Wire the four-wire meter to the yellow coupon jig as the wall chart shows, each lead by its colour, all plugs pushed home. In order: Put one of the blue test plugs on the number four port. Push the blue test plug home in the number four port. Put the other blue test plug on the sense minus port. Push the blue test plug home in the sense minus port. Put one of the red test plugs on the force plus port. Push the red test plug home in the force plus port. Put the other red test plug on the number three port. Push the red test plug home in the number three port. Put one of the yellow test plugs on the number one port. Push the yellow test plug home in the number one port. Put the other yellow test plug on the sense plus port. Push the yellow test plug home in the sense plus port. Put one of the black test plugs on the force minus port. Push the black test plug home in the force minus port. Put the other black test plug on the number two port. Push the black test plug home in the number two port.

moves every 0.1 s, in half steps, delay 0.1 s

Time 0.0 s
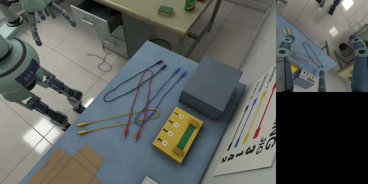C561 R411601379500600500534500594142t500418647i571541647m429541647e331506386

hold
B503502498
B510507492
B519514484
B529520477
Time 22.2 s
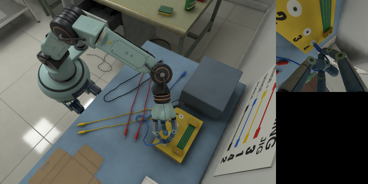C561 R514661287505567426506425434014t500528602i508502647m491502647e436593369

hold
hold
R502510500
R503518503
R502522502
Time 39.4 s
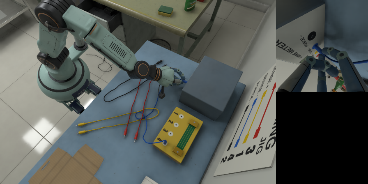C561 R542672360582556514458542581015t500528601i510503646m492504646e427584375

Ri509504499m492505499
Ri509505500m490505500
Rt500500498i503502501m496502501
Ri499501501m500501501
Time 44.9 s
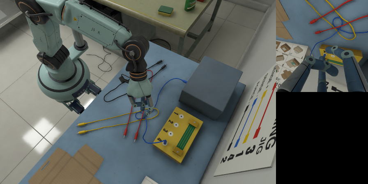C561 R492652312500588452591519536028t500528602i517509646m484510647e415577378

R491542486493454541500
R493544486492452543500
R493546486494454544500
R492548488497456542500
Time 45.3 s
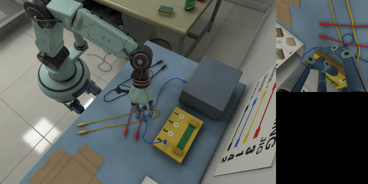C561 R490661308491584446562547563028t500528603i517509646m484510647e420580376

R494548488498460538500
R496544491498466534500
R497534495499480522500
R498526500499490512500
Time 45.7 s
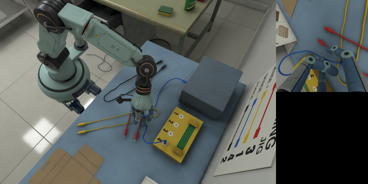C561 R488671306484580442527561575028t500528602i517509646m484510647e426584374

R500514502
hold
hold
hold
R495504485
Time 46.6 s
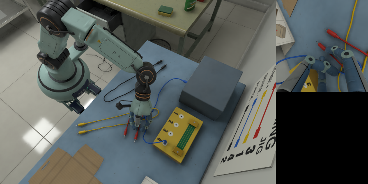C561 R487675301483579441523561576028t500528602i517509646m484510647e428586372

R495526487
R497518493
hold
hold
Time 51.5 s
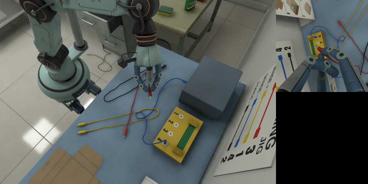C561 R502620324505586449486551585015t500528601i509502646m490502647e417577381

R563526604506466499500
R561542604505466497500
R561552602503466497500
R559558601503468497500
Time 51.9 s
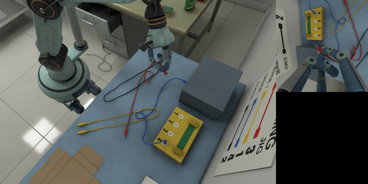C561 R516626347517587455465549580015t500528601i509502646m490502647e419577385

R558562599503468497500
R558566597501468496500
R557570595499468496500
R554578590499470496500
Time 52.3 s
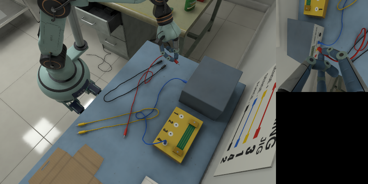C561 R530639369529587460447549569015t500528601i509502646m490502647e424579389

R549586585499472496500
R542602569497474495500
R538610549497476495500
R545592518499480496500
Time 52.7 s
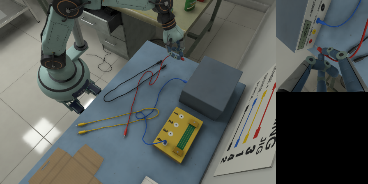C561 R541659385539585465436552556015t500528601i509502646m490503647e432584394

R552564489499484496500
R544534477
R529514480
R515504489
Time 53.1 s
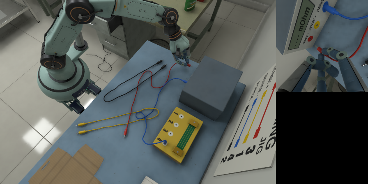C561 R550670384543584468431554549015t500528601i509502646m490503647e441591394

hold
hold
hold
R507500487
R513498476502502502500
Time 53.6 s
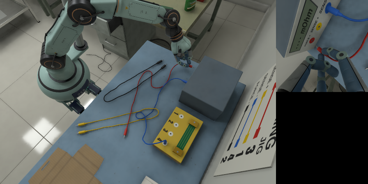C561 R552670383544584468432554549015t500528601i509502646m490503647e442592394

R510498482
hold
hold
R500500500
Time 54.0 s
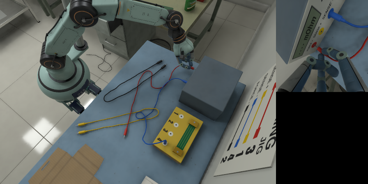C561 R553670380543585468432553550015t500528601i509502646m490503647e444593393

hold
R504502499500502500500
R507504497
R507504497
R506504499
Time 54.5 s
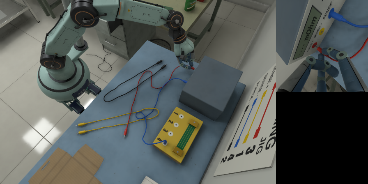C561 R554670380542585468432553551015t500528601i509502646m490503647e444594393

R507502497
R507500495
R508498493
R510500492
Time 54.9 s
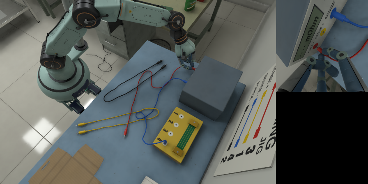C561 R555671379542585468432553551016t500528601i509504646m490504647e446595393

R508500493
hold
hold
Rt500500501i507504500m493504500
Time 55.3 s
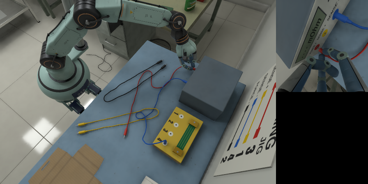C561 R556671378542585468432553551016t500528601i509505647m490505647e446596393

Ri508505499m492505499
Rt500500502i508505499m492505499
Rt500500501i507504500m494504500
Ri502501501m498501501
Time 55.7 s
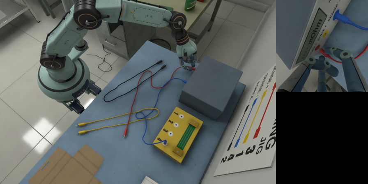C561 R557671378542585468432553551026t500528602i515509646m484509646e446596393

Rt500500498m501500501
hold
hold
hold
R491504504496498491500t500500501
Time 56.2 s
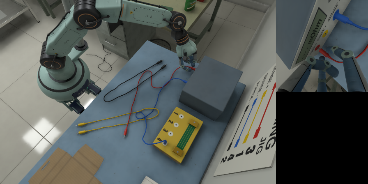C561 R557671378542585468432553551028t500528600i517510647m483510647e446596393

R481508510492498482500
R476508515490498479500t500500502
R480510516490496481500
R490506510
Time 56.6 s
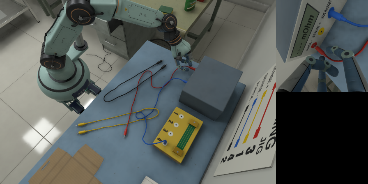C561 R553672380553577464438564546028t500528602i517510647m483510647e442591393

R495502503499500496500
hold
hold
Ri492495500m508495500
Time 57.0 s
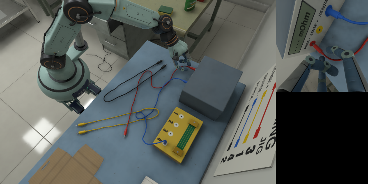C561 R552673381556574463441567544028t500528603i517510647m483510647e440590393

Ri491495500m510494499
Ri490494498m510494498
Ri493496498
Ri492496497m506497497
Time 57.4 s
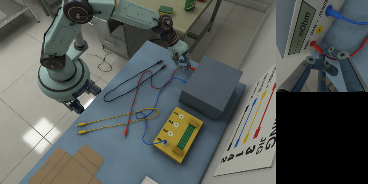C561 R552673381556574463441567544017t500528603i510505647m491505647e440590393

Ri488495496m509496496
Rt500500499i486494494m513495495
Rt500500498i485494492m516495493
Ri483493490m518495491
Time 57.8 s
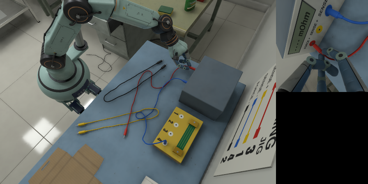C561 R552673381556574463441567544015t500528602i508503647m491503647e440590393

Ri481494489m520496489
hold
hold
hold
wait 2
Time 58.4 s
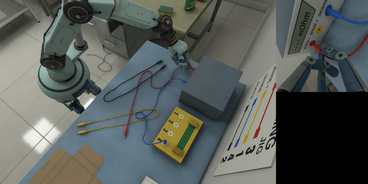C561 R552673381556574463441567544014t500528601i508503647m492503647e440590393

R512498492
R519498488
R519500490
R517500489i496499497m504499498
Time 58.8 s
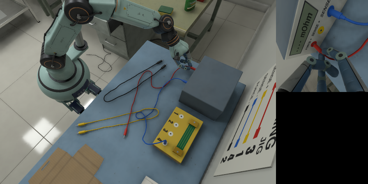C561 R554672380556574463440567544014t500528601i508504647m492504647e440591393

R515502487i493497495m505498496
R513502489t500500501i490496494m506496495
R510500490i486492491m509493493
R512502492t500500501i484488489m512490491
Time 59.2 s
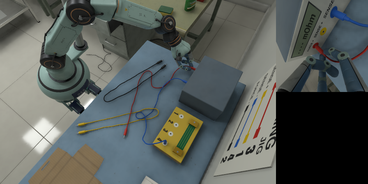C561 R555672379555574463440567545018t500528601i509507647m491507647e442591393

R510502494t500500501i486488490m514488491
hold
hold
hold
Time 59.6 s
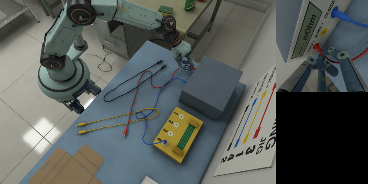C561 R556672379555574463440567545015t500528602i509504646m492503645e442592393

Rt500500498i508505500m492505500
Ri508505499
Rt500500499i508505499m491504499
Rt500500501i509504499m491504499
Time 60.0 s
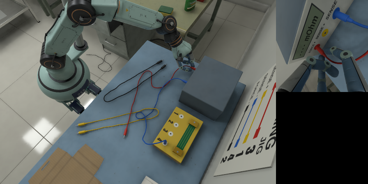C561 R557672378556574463441567545024t500529601i515508645m486507645e442592393

Rt500500502i504502501m496503501
Ri500500502m499502502
Ri497499502m502500502
hold
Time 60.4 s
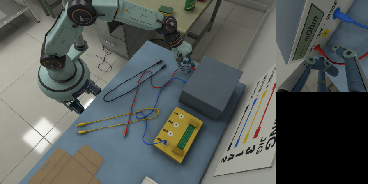C561 R557672378556574463441567544031t500529602i519510646m481510646e442592393

hold
Rm501500500
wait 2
R488488510
R472470516
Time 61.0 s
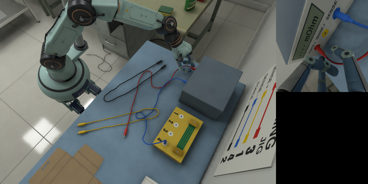C561 R557672378556574463441567544028t500528603i517509646m483509646e442592393

R456438513502506502500
R446412504505514505500
R446394484507520506500
R449392462509526506500
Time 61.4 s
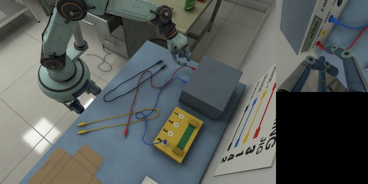C561 R548660381553575461442566548028t500529602i517509646m483509646e433585393

R442412440510530508500
R429434423508534508500
R419462412507534508500
R412482407507536508500
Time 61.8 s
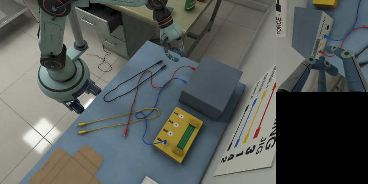C561 R534641369541580457451559564028t500528603i517509646m483509646e423578390

R413494405505540507500
R412498407503542507500
R410500406501540506500
R410500406501540506500
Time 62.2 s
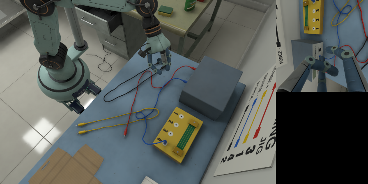C561 R514639349524584451469555578028t500529602i517509646m483509646e413574386

R412504407499540506500
R411512404495540505500
R415532411493538505500
R423556421493536503500
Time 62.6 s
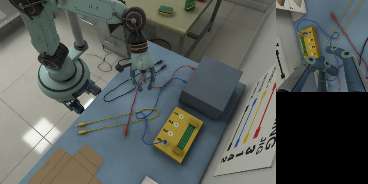C561 R494640328507584446492555583028t500529603i517509646m483509646e407573384

R439584435493534503500
R452604450491530502500
R467606464491524502500
R477594476494518501500
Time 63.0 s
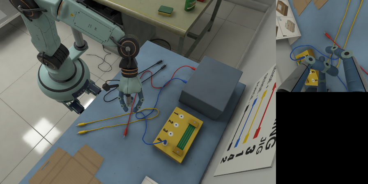C561 R479657314492581442511559580028t500529603i517509646m483509646e410574381

R488566489496512501500
R495538497
R498518500
R500506500
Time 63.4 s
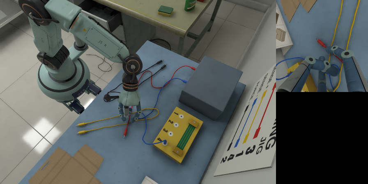C561 R476672311485579440518562576028t500529603i517509646m483509646e417578378

hold
hold
R495504487
R490508473
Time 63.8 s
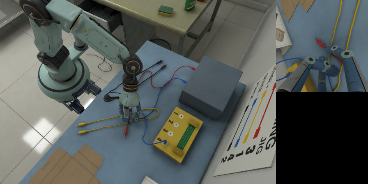C561 R476673311485579440518562577028t500528603i517509646m483509646e417578378

R489510467
R490512469500502498500
R493520478
R497526487
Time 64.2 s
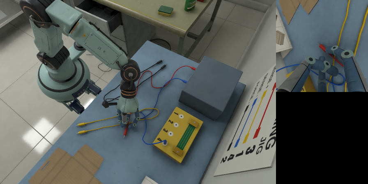C561 R474675304485579440519561577028t500529602i517509646m483509646e418579375

R499516494
hold
hold
Ri491496501m508495501
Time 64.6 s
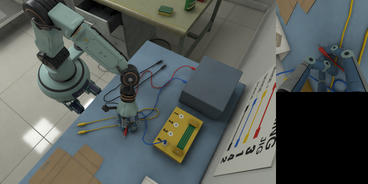C561 R473678302485579440519561576028t500529603i517509646m483509646e420580374

hold
Ri491495500m509495500
Ri494496499m506497499
Ri491495497m510496497
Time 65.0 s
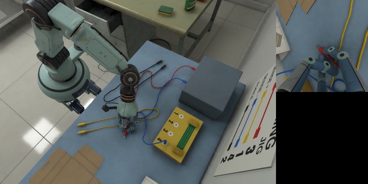C561 R473678302485579440519561576019t500529603i511505648m489505648e420580374

Ri488495495m513496495
Ri486496493m515497493
R498502500i486499492m515498491
Ri485502493m515500492
